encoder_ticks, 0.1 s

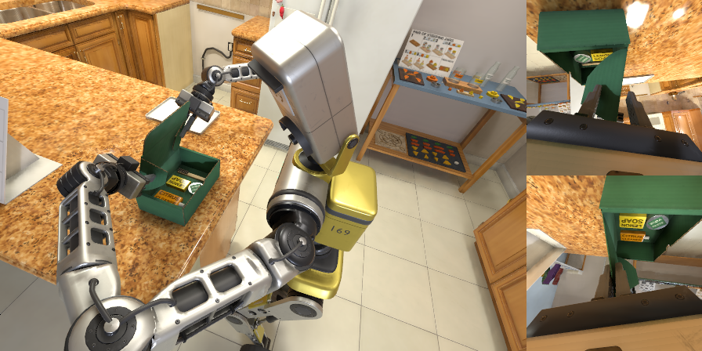R joints 116 57 -108 109 -49 46 -60, 456 -100 171, 20 74 -64, -95 -1 -31, 7. L joints 113 55 -107 103 -39 50 -74, 457 96 170, 10 -79 -61, 94 -12 31, 45. Torso joints 392. Base. Camera 77 496 677, 11 -71 -69, -95 -28 13
3363,2696,822,3286,1495,2567,1363,7,3329,2673,835,3225,1603,2614,1210,45,392,0,0,2048

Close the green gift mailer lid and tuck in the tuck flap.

3375,2712,809,3330,1446,2526,1381,0,3328,2697,832,3278,1567,2558,1207,45,392,0,0,2048
